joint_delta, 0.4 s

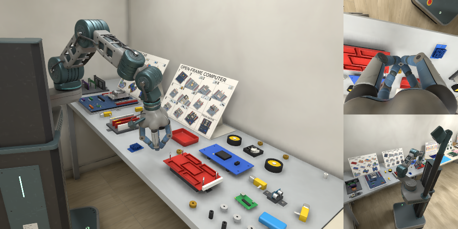R joints 58 88 44 78 -17 56 -117, -205 -462 85, 7 -15 -99, 97 -24 11, 8, tips 0 -13 157, 14 0 157, 0 14 157, -13 0 157. Torso joints 584. Base. Camera -1012 -257 558, 88 -28 -39, -28 -96 5

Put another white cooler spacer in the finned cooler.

R349548427619538461441492t500509495i485500492m500487492r516500492 B500500500
